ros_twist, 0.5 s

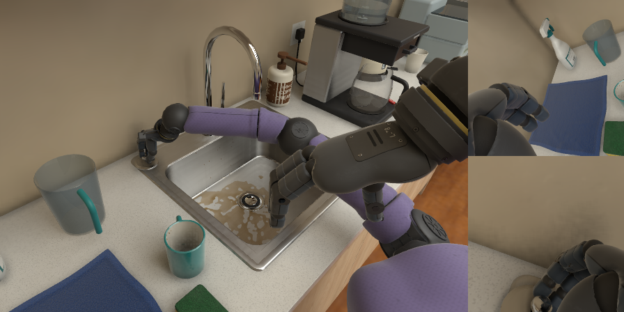R 735 -572 197, 23 14 -96, 51 -86 0, 13, tips 17 29 103, 26 58 105, 7 58 105. L 406 -80 538, 0 0 -100, -100 0 0, 83, tips 17 11 104, 26 -92 107, 7 -92 107. Camera 509 146 789, -2 -78 -63, -100 0 3

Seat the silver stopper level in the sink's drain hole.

right_twist: {linear: {x: -0.011, y: 0.005, z: 0.026}, angular: {x: 0.00, y: 0.00, z: 0.00}}
right_gripper: {position: 0.000}
right_thumb: {thumb_x: -0.001, thumb_y: -0.014, thumb_z: 0.007}
right_index: {index_x: 0.000, index_y: 0.008, index_z: 0.005}
right_middle: {middle_x: 0.000, middle_y: 0.004, middle_z: 0.001}
left_twist: {linear: {x: 0.001, y: -0.001, z: 0.000}, angular: {x: 0.00, y: 0.00, z: 0.00}}
left_gripper: {position: 0.083}
left_thumb: {thumb_x: 0.000, thumb_y: 0.000, thumb_z: 0.000}
left_index: {index_x: 0.000, index_y: 0.000, index_z: 0.000}
left_middle: {middle_x: 0.000, middle_y: 0.000, middle_z: 0.000}
